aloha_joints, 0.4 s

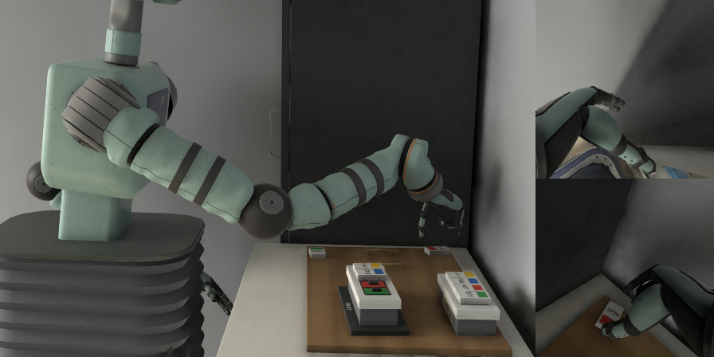R joints 63 13 -23 64 59 -78 51, 651 -1 913, -7 36 -93, 98 21 1, 36, tips 12 6 105, 12 72 106, 5 36 62. L joints -50 -4 -7 118 23 -26 84, 200 216 673, 63 -58 -51, -28 -79 54, 81, tips 13 10 103, 18 -89 104, 3 -89 105. Torso joints 238. Base. Camera 417 -1433 1301, -7 98 -20, 100 7 0
[-0.867, -0.061, -0.123, 2.059, 0.409, -0.455, 1.465, 1.00, 0.013, 0.010, 0.103, 0.018, -0.089, 0.104, 0.003, -0.089, 0.105, 1.097, 0.222, -0.402, 1.119, 1.031, -1.359, 0.885, 0.44, 0.012, 0.006, 0.105, 0.012, 0.072, 0.106, 0.005, 0.036, 0.062, 0.238, 0.000, 0.000, 0.000]

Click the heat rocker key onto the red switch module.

[-0.867, -0.061, -0.123, 2.059, 0.409, -0.455, 1.465, 1.00, 0.013, 0.010, 0.103, 0.018, -0.089, 0.104, 0.003, -0.089, 0.105, 1.068, 0.210, -0.416, 1.094, 0.994, -1.299, 0.861, 0.44, 0.012, 0.006, 0.105, 0.013, 0.072, 0.106, 0.005, 0.037, 0.062, 0.238, 0.000, 0.000, 0.000]
